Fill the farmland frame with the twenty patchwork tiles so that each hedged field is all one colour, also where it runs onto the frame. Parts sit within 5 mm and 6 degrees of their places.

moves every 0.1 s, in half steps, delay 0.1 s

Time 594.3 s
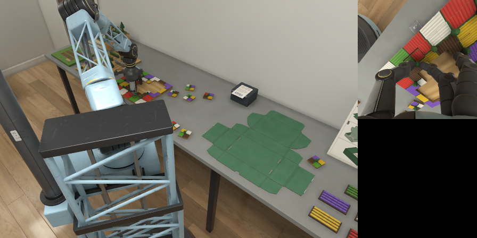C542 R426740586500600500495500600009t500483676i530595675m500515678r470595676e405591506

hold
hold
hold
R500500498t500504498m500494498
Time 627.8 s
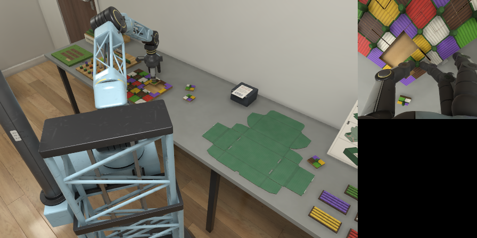C542 R454736616500600500495500600009t500482676i530595676m500515678r470595676e426610520

hold
R500504500
R502510500
R502516500
R500518498
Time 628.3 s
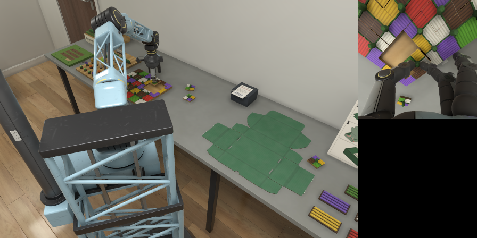C542 R454737616500600500495500600009t500482676i530595676m500515678r470595676e426610520

R500518498
R500514500
R501508506
R499504508
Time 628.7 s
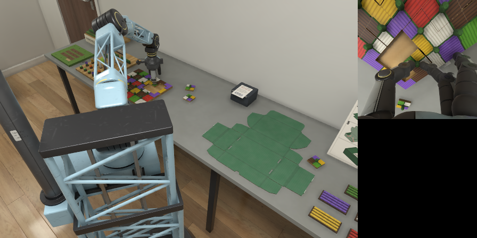C542 R454741616500600500495500600009t500482676i530595676m500515678r470595676e427613521

R499504506
hold
hold
Rt500504498m500495498
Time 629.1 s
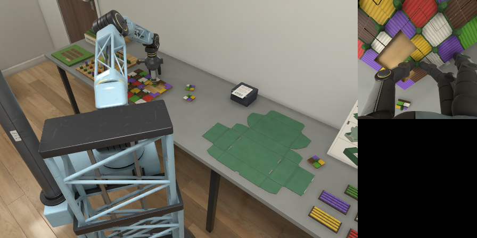C542 R454741617500600499495501600009t500482676i530595676m500514678r470595676e427614522

R499502504t500501500m500501500
Rt500499500
Rm500501500
R500500502t500499500m500501500
R500496500m500502500
R500488500t500496500i500502499m500506500r500502499
